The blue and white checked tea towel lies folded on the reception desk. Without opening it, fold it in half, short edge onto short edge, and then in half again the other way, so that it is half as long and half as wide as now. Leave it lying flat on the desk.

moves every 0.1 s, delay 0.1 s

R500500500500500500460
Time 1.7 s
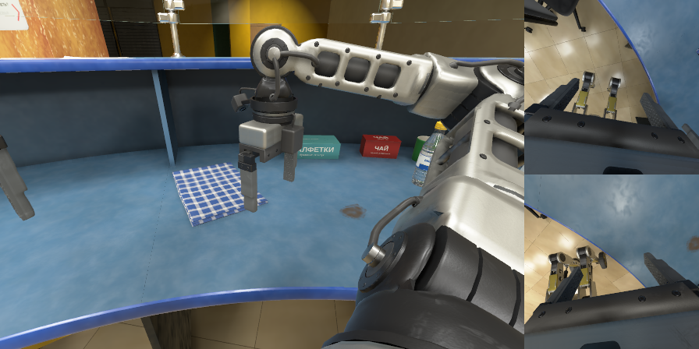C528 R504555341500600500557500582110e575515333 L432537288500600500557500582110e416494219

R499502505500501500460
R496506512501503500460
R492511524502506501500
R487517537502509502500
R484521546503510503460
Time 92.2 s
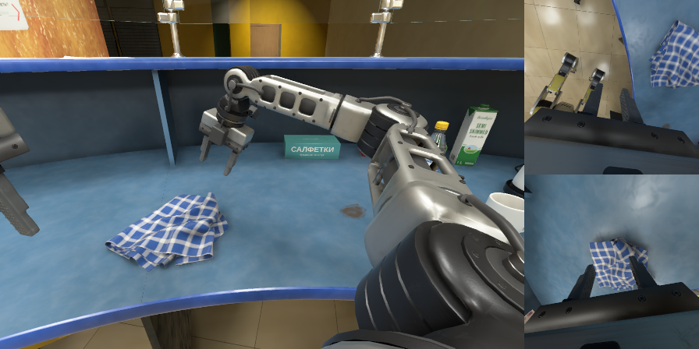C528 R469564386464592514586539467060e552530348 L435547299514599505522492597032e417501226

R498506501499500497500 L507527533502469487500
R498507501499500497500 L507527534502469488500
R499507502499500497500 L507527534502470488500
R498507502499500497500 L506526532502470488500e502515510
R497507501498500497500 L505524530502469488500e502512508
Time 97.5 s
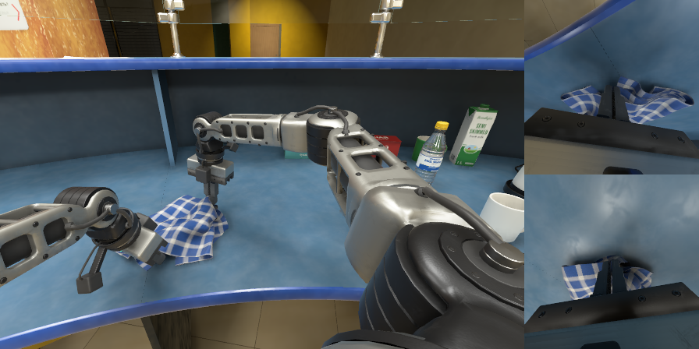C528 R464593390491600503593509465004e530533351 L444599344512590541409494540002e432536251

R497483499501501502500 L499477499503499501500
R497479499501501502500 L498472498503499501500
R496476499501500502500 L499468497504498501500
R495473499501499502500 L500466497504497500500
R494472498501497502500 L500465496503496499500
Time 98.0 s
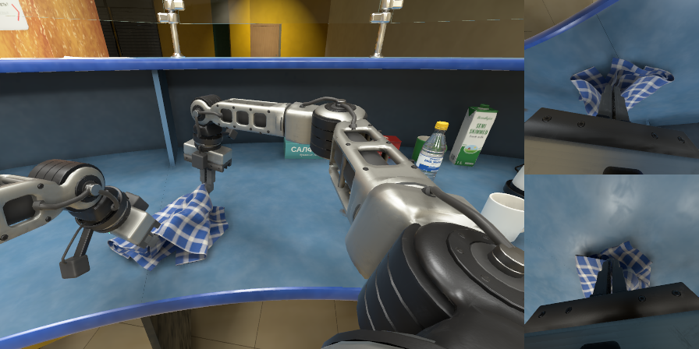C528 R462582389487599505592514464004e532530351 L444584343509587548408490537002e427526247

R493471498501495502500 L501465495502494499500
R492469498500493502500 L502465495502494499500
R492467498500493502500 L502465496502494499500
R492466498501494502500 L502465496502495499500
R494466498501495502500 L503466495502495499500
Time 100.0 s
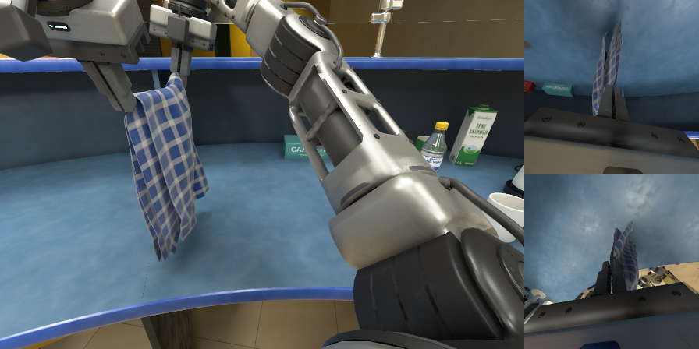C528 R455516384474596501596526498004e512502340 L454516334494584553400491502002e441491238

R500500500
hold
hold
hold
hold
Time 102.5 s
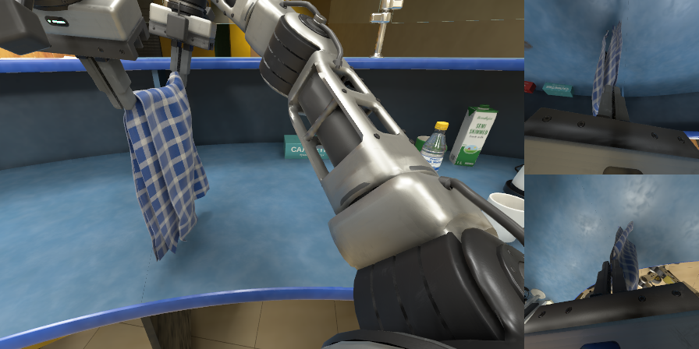C528 R455516383474597501597526498004e512502339 L454516334494585553400491503002e442491238

R508499489500508499500 L497500494500506501500
R511500484500510499500 L495500492500508501500
R514501481499512499500 L495500491499510501500
R517500479499515499500e530502503 L495500489499512501500
R518500476499516499500e531498500 L494501488499513501500
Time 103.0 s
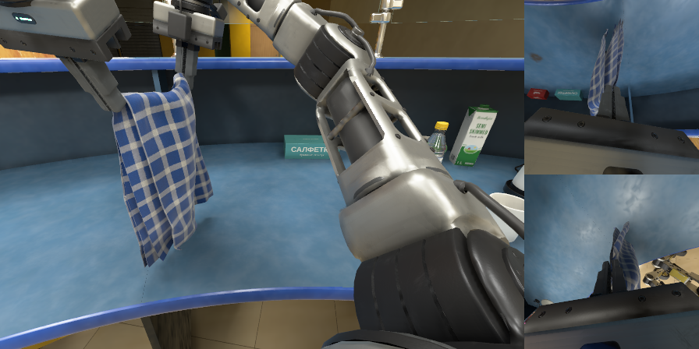C528 R461516375476597505595525479004e524504343 L452516330500585553402489518002e437491235

R518500475499516499500e528498498 L493500488499513502500
R518500476499516499500e525497497 L494500488499514502500
R518501478499515499500e521498497 L493500487498514501500
R516500478499514499500e518497496 L492500486498514501500
R512500481499512499500e514496495 L492501486499515502500
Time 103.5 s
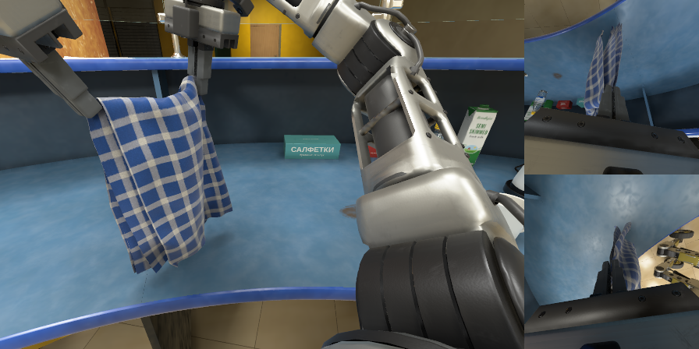C528 R472516363480597511585523452004e540503343 L448516323512586549410488543002e428493230

R509500483499510499500e510496496 L492500485499516502500
R507500484499509499500 L491500484499516501500
R506500483499509499500 L490501484499516501500
R504500480499509499500 L490501485499516501500
R503500476499510499500 L491501486499514501500
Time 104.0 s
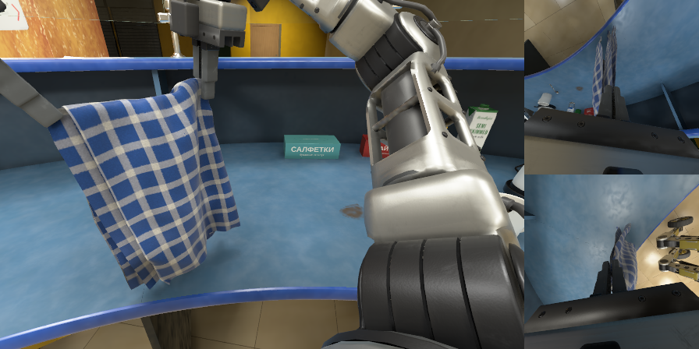C528 R476516353484598514574521436004e545502341 L443516315523588542428486568002e421496226

R503500471498512499500 L492500488499512501500
R503501466498514499500 L493500489499510501500
R503501464499515500500 L493501490499509501500
R502500463498515500500 L493501490500509501500
R503500464498515499500e498486492 L493500491500509501500
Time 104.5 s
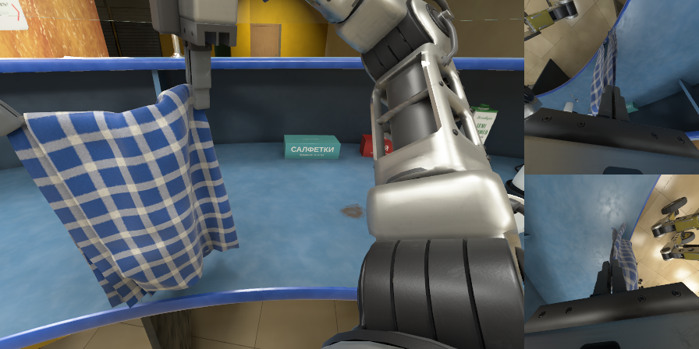C528 R478517335489598515556519419004e546499339 L439517308530589536444486582002e417499224

R503501464498515499500e498485490 L493500490499510501500
R503501465498515499500e495488492 L493500489499510500500
R502501468498514499500e493490494 L492501489500511500500
R501502475498512499500 L491503489500513501500
R501506483498509499500 L492507488499514501500
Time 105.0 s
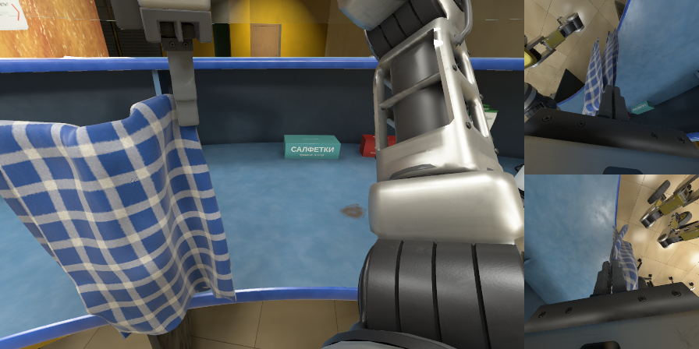C528 R480517316495599514533515407004e544492335 L435517302535589529462486591002e414501223

R501517488498505500500 L493517490499510501500
R500527491498502500500 L494527493499505501500
R500532496498500499500 L496532497e487514490
R500534502498500499500 L498534501e489513492
R498530511498500500500 L498531510502500500500
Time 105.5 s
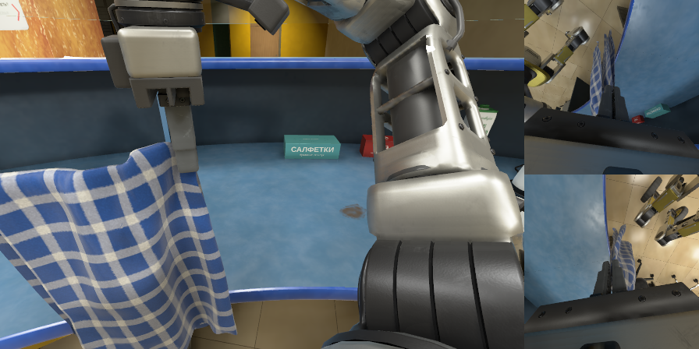C528 R480532311497599511526511404004e544496337 L432532299537590523474486596002e407508219

R495524520 L495524520504500501500
R492513529502500501500 L493514529506500502500
R491504534504500501500 L491504534507500503500
R491500536504500501500e501504502 L491500536508500503500
R491499537505500501500 L491500537509500503500
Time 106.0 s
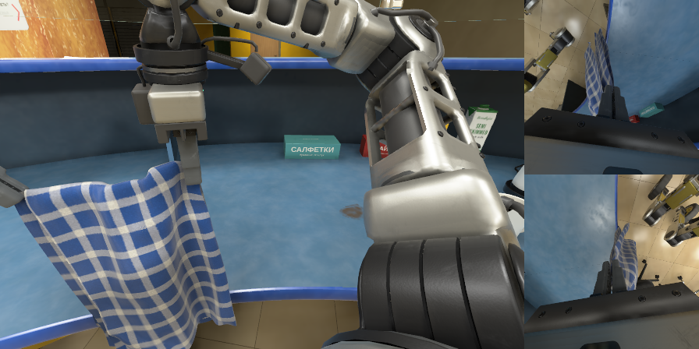C528 R476539327496599514526514405004e545502341 L428539314534588532475475594002e411513228

R490498537507500502500 L490499537511499505500
R490498537510500503500 L490498537513498506500
R491498535512500503500 L491498536514498507500
R492498532512500503500 L491497533514498507500
R493498527511500503500 L493497528512499506500
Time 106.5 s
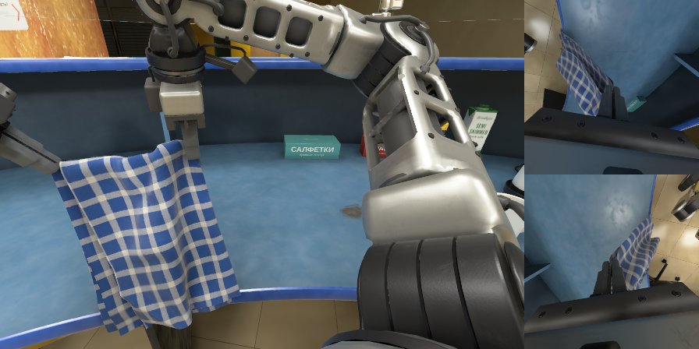C528 R471538345492595529525530408004e544503342 L423538332525583551477454586002e417514236

R494498522509500503500 L494498522510499504500
R496498515506500502500 L496499515507499503500
R498499509504500501500 L498499508504499502500
L499499504502500501500
hold
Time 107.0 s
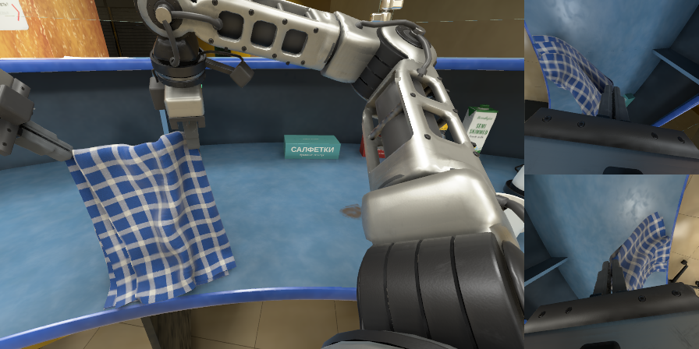C528 R468537354489591541524542413004e544505342 L420537341519576562479442578002e420516239

L500500500
hold
hold
hold
hold
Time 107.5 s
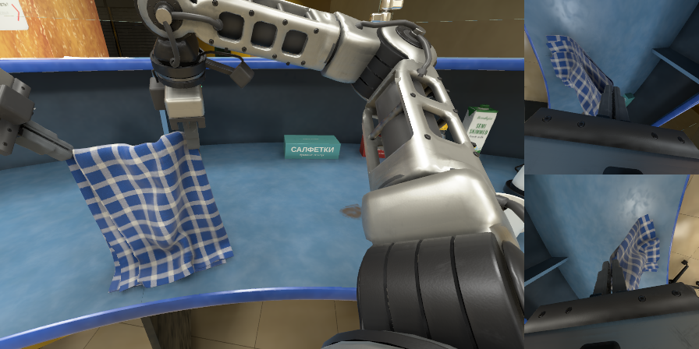C528 R468537354489590541524543413004e544505342 L420537342519576562479441578002e420516239

hold
hold
hold
hold
hold
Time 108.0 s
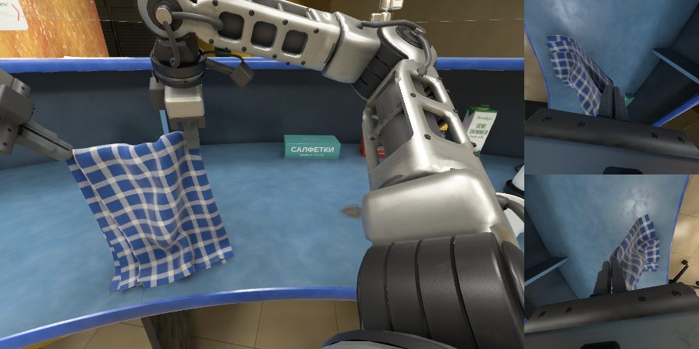C528 R468537354489591541524543413004e544505342 L420537341519576562479441578002e420516239

hold
hold
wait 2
R500497498 L501498497
R502495494499500500500e501494497 L502495493499500499500
R504490488497500499500 L502490487497500499500
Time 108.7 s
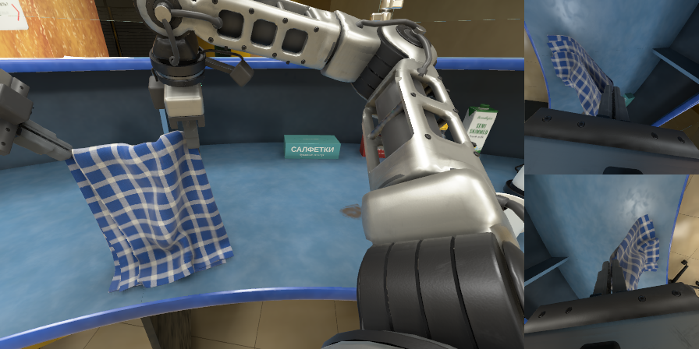C528 R469537354489591541524542413004e544504342 L420537341519576562479442578002e420516238

R505486483496500499500 L504485482496501498500
R506482479496500499500 L505481478495501497500
R508480476495500499500 L505480475495501497500
R509480474494500498500 L506479474495501497500
R508480474494500498500 L506480474494501497500
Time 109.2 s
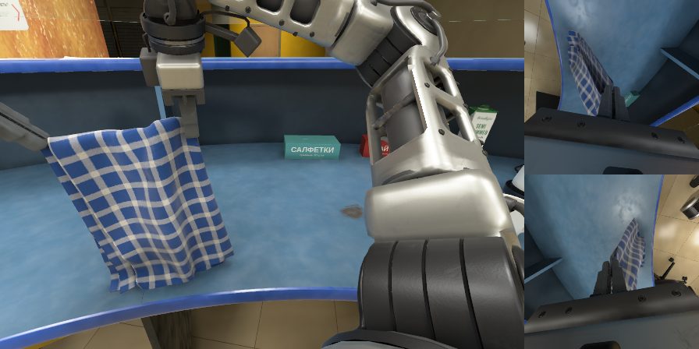C528 R472528343490594533525534409004e544500340 L423528329523580555477449583002e417510233

R508482473494500498500 L506482472492501496500
R509486471493501498500 L506486471491501495500
R509491469494500498500e501490492 L507491469491501495500
R508495468494500499500 L507496468490502494500
R508499469495500499500 L507500469490502494500
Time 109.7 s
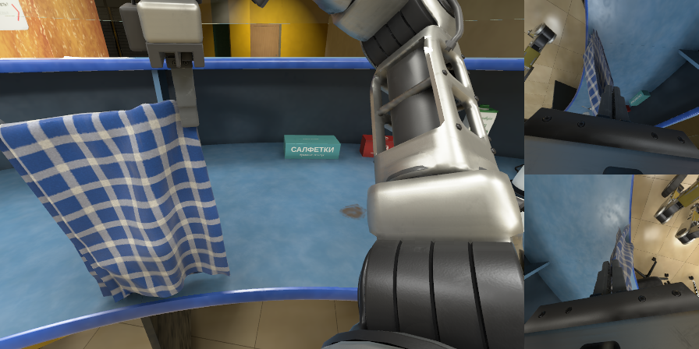C528 R477520327494597522526523406004e544494336 L427520313531585542475464590002e414505226

R507502472495500498500 L507503472490501494500
R506503477496500499500 L506503476492501495500
R504503482496500499500 L504502482494501496500
R503502488 L503501488495500497500
R502501493 L501501493497500498500
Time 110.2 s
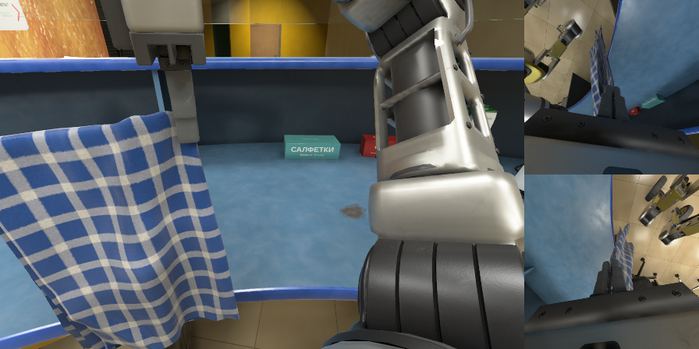C528 R480521314496599515526515405004e544492335 L430521300540587529474481595002e410506220

R501500497499500500500 L501501497
hold
hold
hold
hold
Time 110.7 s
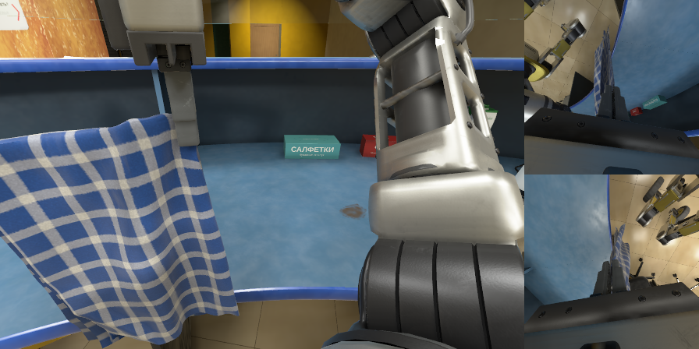C528 R481521312496599514526514405004e544492334 L430521299541587527474482595002e409506220

hold
hold
hold
hold
L500500500499500500500
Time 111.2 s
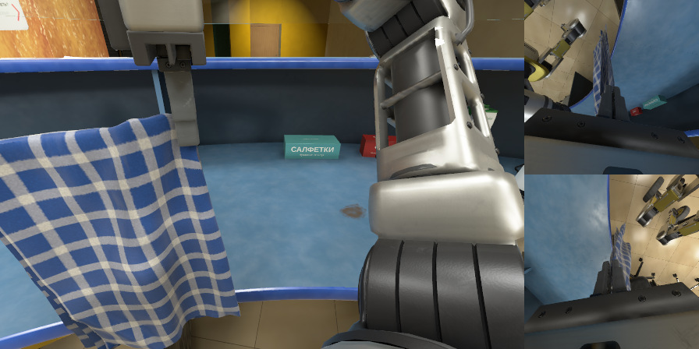C528 R481521312496599514526514405004e544492334 L430521299541587527474482595002e409506220

hold
hold
hold
hold
hold
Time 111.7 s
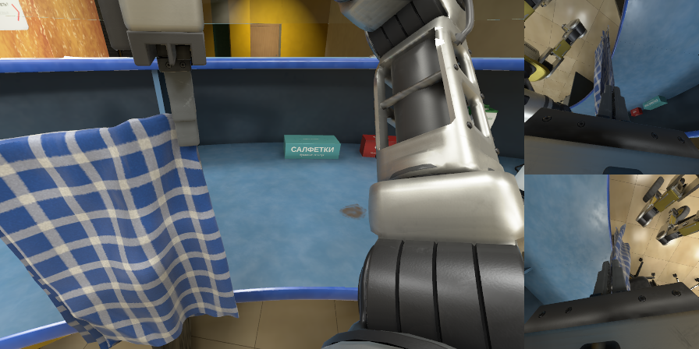C528 R481521312496599514526514405004e544492334 L430521299541587527474483595002e409506220

hold
hold
hold
hold
hold
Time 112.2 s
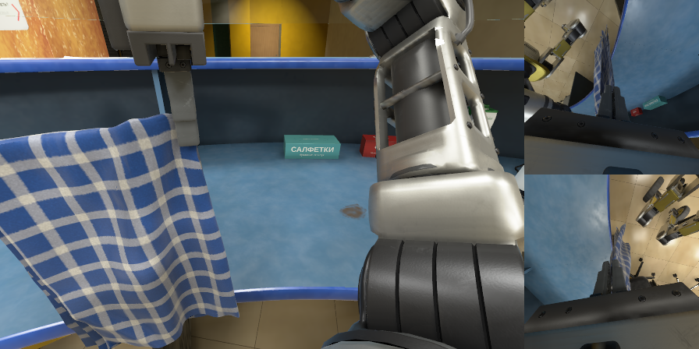C528 R481521312496599514526514405004e544492334 L431521299541587527474483595002e409506220

hold
hold
hold
hold
hold
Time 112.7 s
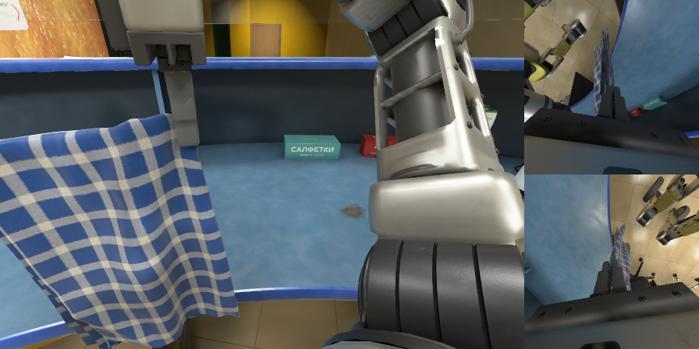C528 R481521312496599514526514405004e544492334 L431521299541587527474483595002e409506220

hold
R500504500 L499503500
R500509500 L499508500
R500516501 L499517501
R500523502 L499524502
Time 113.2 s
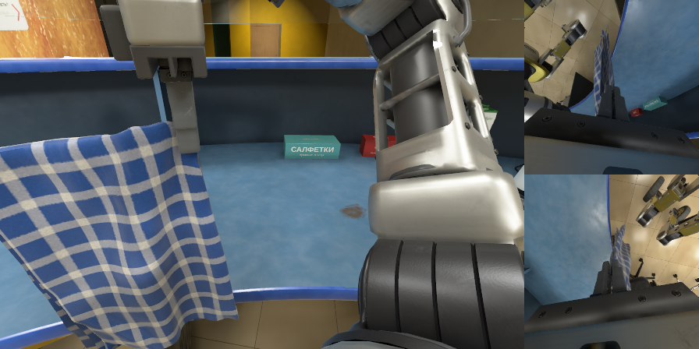C528 R481524312496599514526514405004e544493335 L430524299541587527474483595002e409507220

R500529503e505509506 L499529502e491512494
R500533503e505510506 L499532502e491513494
R500534503 L498534503
R500534505 L497534505
R498531510501500500500 L496532510502500501500
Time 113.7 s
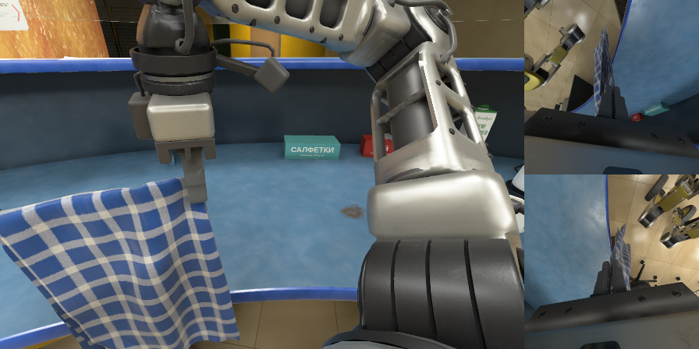C528 R481542314496599514526514405004e546499339 L430541301541587527474483595002e404515217

R496527517502500500500 L495528516504500502500
R494519525504500501500 L493519524506500503500
R493511531505500502500 L492511531507499503500
R492505534505500502500e504507502 L491506534508499504500
R491503536506500501500 L490504534509499505500
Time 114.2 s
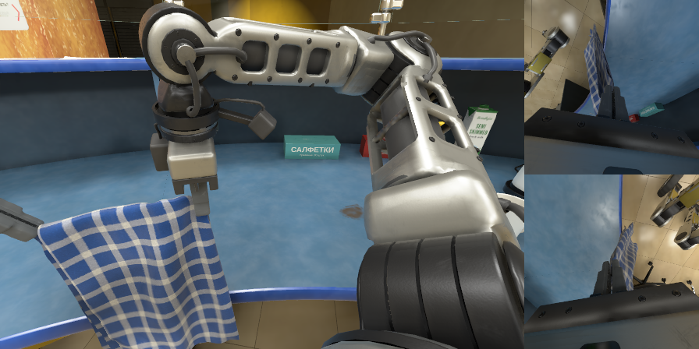C528 R477553326494598519526520406004e547507343 L426553313538586535475473593002e405522222

R491502536507500502500 L490503535511499505500
R491502536509500502500 L490503536512499505500
R491502537511500502500 L490502536514498506500
R491501537512500503500 L490501536515498507500
R491500537512500504500 L491501535516498507500
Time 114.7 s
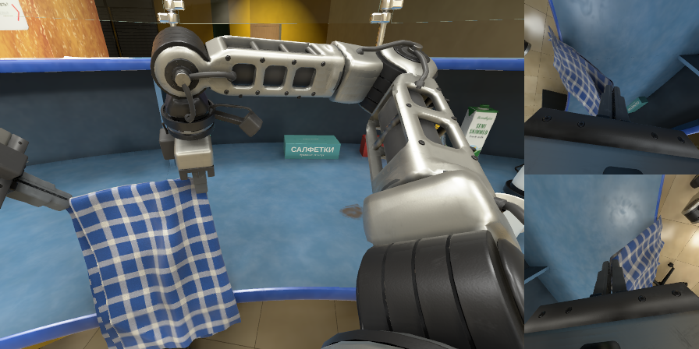C528 R472555346491593534525536410004e547510344 L421554333529579554477451584002e410525232

R492500536512500503500e500501500 L491501534516498507500
R491500535512500503500 L490501534515497507500
R491500536512500503500 L490501535514497507500
R492501536511501503500e497511505 L491501535513497507500
R492501535511501503500 L491501534512496506500
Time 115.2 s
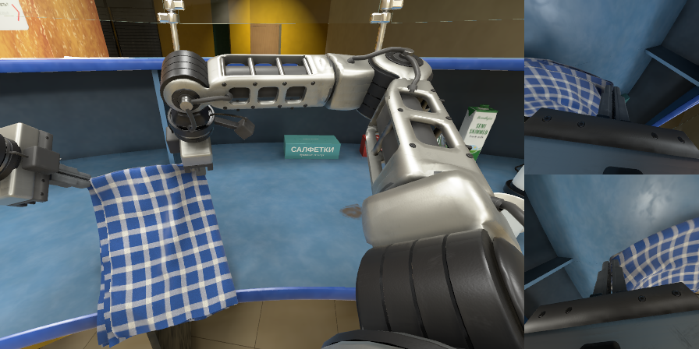C528 R467556365485583553522555420004e547511345 L416555352517565575482428567002e416530239

R493501530509500502500 L492501529511496505500
R494500524508500502500 L493501523509497504500
R496499516506500502500 L495500515506498503500
R498498510503500501500 L497501509503499502500
R499498505 L498500504
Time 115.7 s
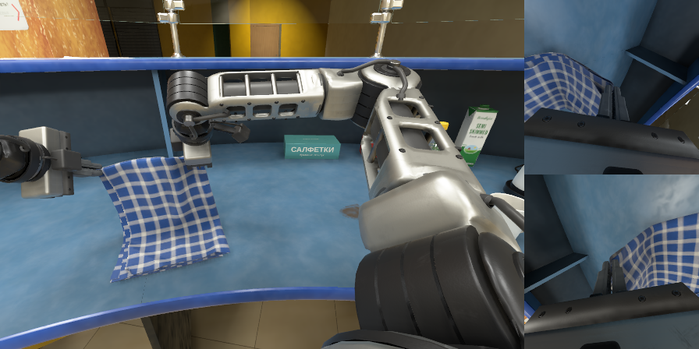C528 R463556378482575564520566428004e545515346 L412556364508553584486417554002e428534249

R500499502
hold
hold
hold
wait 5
R500503500501500500500 L500503500
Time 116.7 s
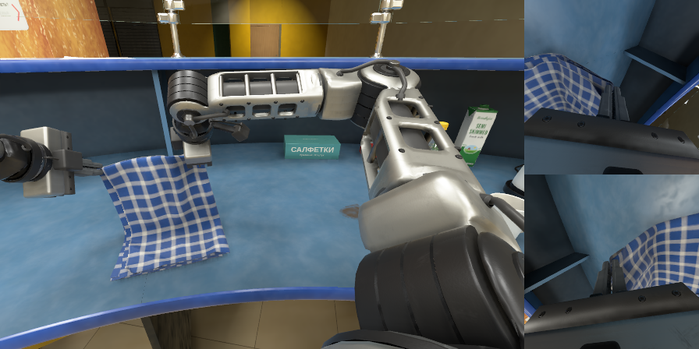C528 R463556379482574564520567428004e545515346 L412556365508553585486417553002e431534250

R501507500502500500500 L500507500
R501514500503500501500e501512503 L500513500
R501520500504500501500 L502518499
R502524500505500501500 L502524498
R503526497505500501500 L503527496
